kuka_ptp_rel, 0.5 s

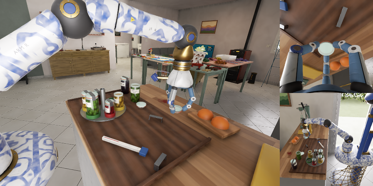R joints -1 49 -28 58 21 77 -40, 640 -130 116, 1 -1 -100, 95 30 1, 41, tips 0 -29 146, 24 14 146, -25 14 146. Torso joints 570. Base. Camera 244 -432 366, 54 75 -38, 81 -58 3

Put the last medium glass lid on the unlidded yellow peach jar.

PTP_REL {A1 -13.09, A2 -10.12, A3 -1.15, A4 15.50, A5 -2.42, A6 -4.79, A7 13.61}
GRIP(26.1)
